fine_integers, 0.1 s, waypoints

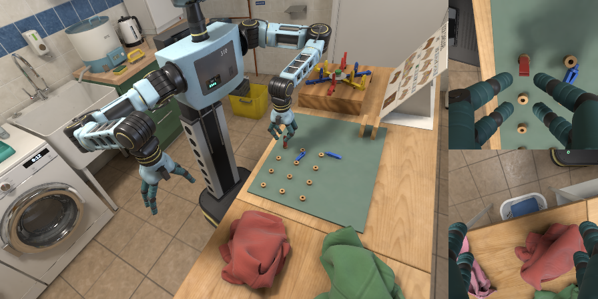R 361 -441 257, 0 0 -100, 0 100 0, 112, tips 19 -66 131, 19 66 131, -19 66 131, -19 -66 131. L 363 60 96, 0 1 -100, 96 28 0, 20, tips 18 18 131, 19 -19 131, -19 -18 131, -19 19 130. Base. Camera 840 -543 776, -62 40 -68, 68 71 -19
36081,-44123,25747,11,-31400,-16,11170,1856,-6587,13115,1857,6572,13120,-1857,6572,13121,-1857,-6572,13121,36339,6023,9554,-18829,-25064,-52,2037,1837,1807,13085,1857,-1850,13091,-1857,-1846,13069,-1857,1862,13038,0,0,0

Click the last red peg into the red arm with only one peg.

36105,-44112,25727,11,-31410,-2,11170,1856,-6583,13117,1857,6567,13123,-1857,6567,13123,-1857,-6567,13123,36322,5966,8083,-18773,-25107,-27,1822,1837,1604,13086,1857,-1608,13091,-1857,-1650,13066,-1857,1717,13036,-5,4,0
